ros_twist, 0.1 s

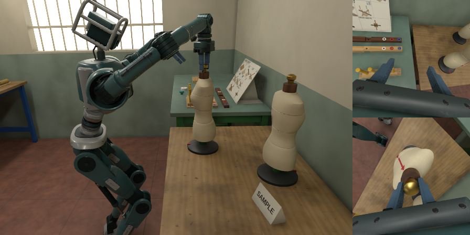R 509 -145 439, 1 -2 -100, 82 57 0, 33. L 516 288 409, 61 -36 -71, -50 -87 1, 76. Base. Camera 92 -1274 651, 22 90 -37, 97 -24 -2

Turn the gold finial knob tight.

right_twist: {linear: {x: 0.000, y: -0.001, z: 0.000}, angular: {x: 0.08, y: -0.04, z: -2.00}}
right_gripper: {position: 0.000}
left_twist: {linear: {x: 0.000, y: 0.000, z: 0.000}, angular: {x: 0.00, y: 0.00, z: 0.00}}
left_gripper: {position: 0.076}
cmd_vel: {linear: {x: 0.000, y: 0.000}, angular: {z: 0.00}}
